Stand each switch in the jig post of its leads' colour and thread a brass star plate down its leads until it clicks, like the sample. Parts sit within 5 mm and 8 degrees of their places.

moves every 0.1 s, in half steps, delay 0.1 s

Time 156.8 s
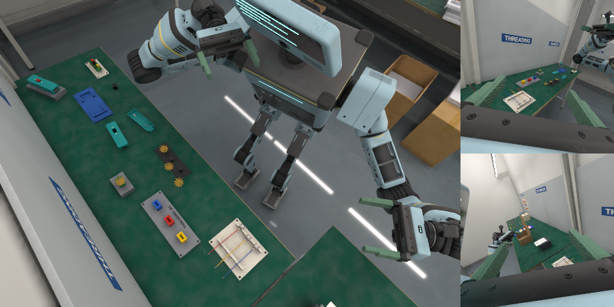C558 R511614377532507405405509469110e439664436 L589657301402507520521502598110e655710341

hold
B500503495
B500509481
B500517464
B500524451
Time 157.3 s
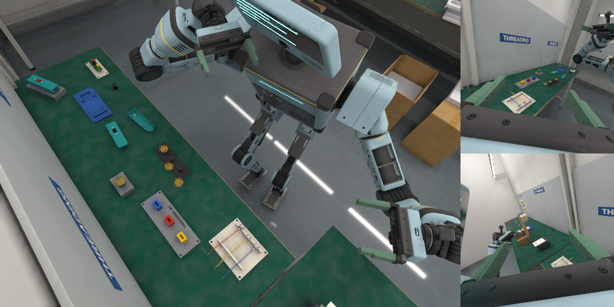C558 R510614379526507404404509475110e441664442 L583657299404507526526502597110e651710334

B500528445
B500529444
B500525451
B500518463
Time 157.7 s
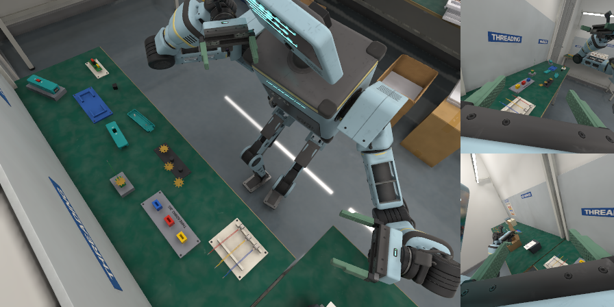C558 R509614384510507401401509491110e451664457 L568657292409507542542502591110e641710317

B500509480
hold
hold
hold
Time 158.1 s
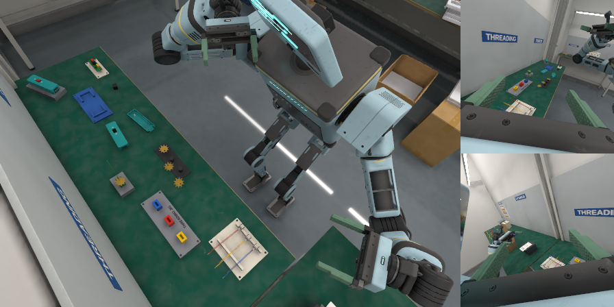C558 R509614385506507400401509494110e454664461 L564657292411507545545502589110e638710313

hold
hold
hold
hold
L509486508504506493460
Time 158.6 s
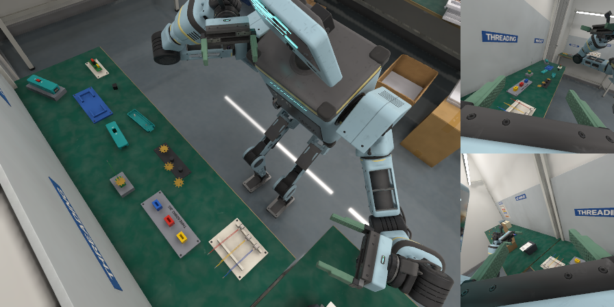C558 R509614385506507400401509494110e454664461 L564657292411507545545502589110e638710313

L518470517508514486460
L524450530519526479460
L525436540532534477462
L517432539546534480500
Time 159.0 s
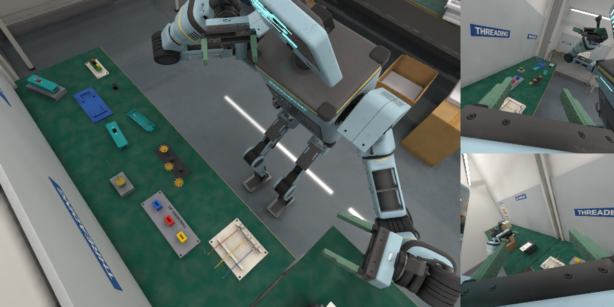C558 R509614385506507400401509494110e454664461 L568649296419512558557487581072e640698307

L501434535557530485500
L483436525565522491500
L468438516568512493500
L451442509569502492500
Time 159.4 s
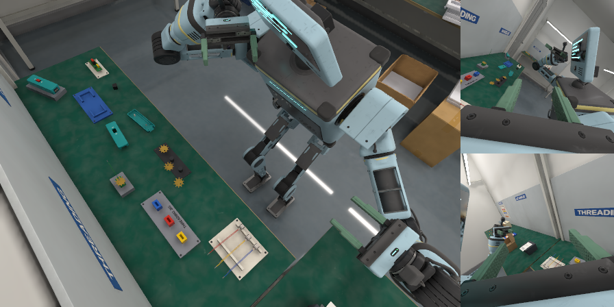C558 R509614385506507400401509494110e454664461 L567635303433489573567450554055e636697305

L437446501569492489500
L425456494564482489500
L417468492562476489500
L417486492557470493500
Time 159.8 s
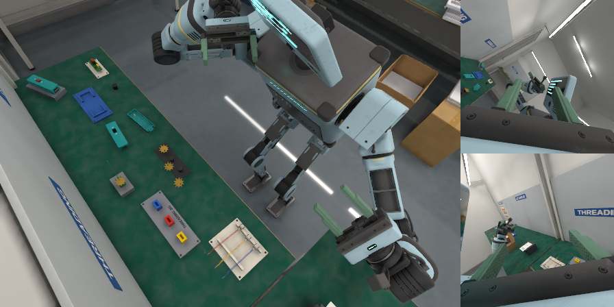C558 R509614385506507400401509494110e454664461 L552624303426462555559423526055e635700306

L420502491552468498500
L424518491546468501500
L430532494542466503500
L436540498536466505500
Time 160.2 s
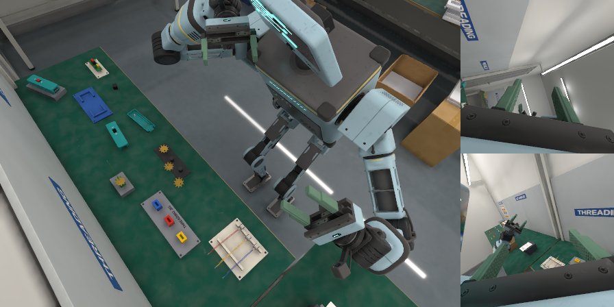C558 R509614385506507400401509494110e454664461 L535625301417449520554416507055e638702308

L443544502530468501500
L447548504522472494500
L451552504515474486500e503432471
L450562503507476472500e495432472
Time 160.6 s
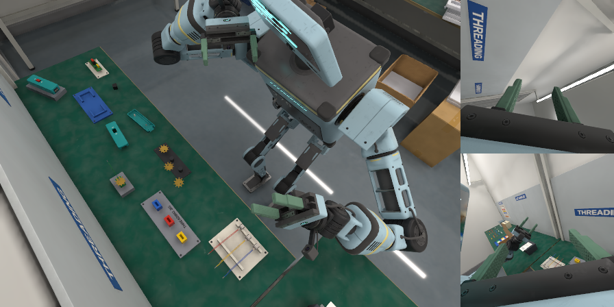C558 R509614385506507400401509494110e454664461 L522635302415449490551414501055e640691304

L449574505500478456500e490428473
L453582505492486445500
L460588505487494439500
L471590502485500438500
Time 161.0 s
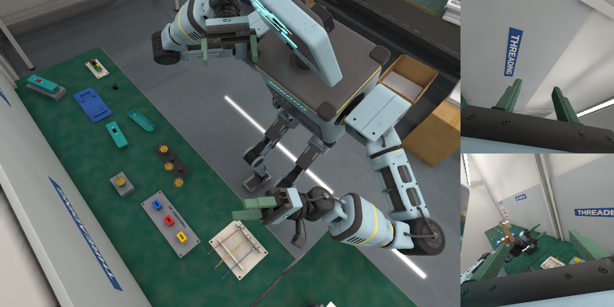C558 R509614385506507400401509494110e454664461 L512651303404479479519402509055e638675298

L480588502485504438500
L487588502485506438500
L493586500487508439500
L500582500488512440500
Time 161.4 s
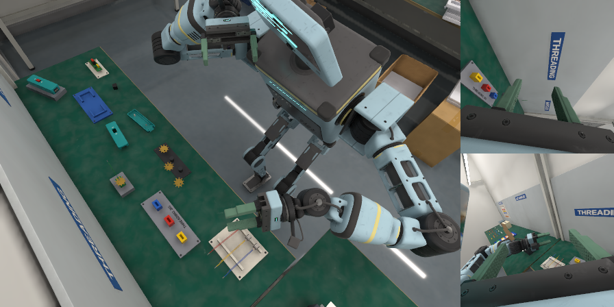C558 R509614385506507400401509494110e454664461 L508671303404522481474406521055e635662297

L506580497488516440500
L512578495490520437500
L518576497495524437500
L525572496498528435500
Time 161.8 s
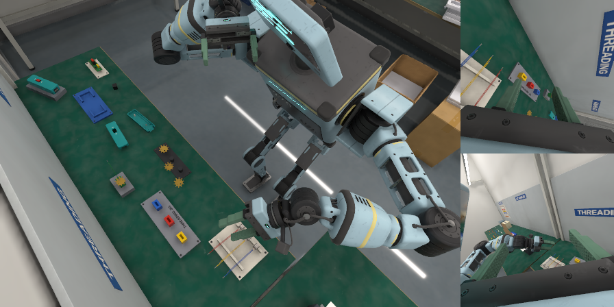C558 R509614385506507400401509494110e454664461 L510688302422562489439429534055e628654296

L529568494501530434500
L532560493505532436500
L535558492508534438500
L537552491512534440500e424492507
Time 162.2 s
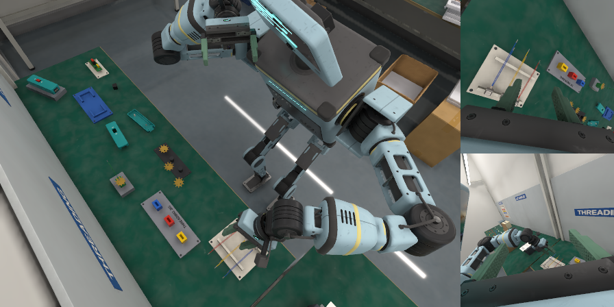C558 R509614385506507400401509494110e454664461 L517702300460591505422463550055e614651296

L540548491514534439500
L538542490515534442500
L537540491518532445500
L532528493514524455500e426508520
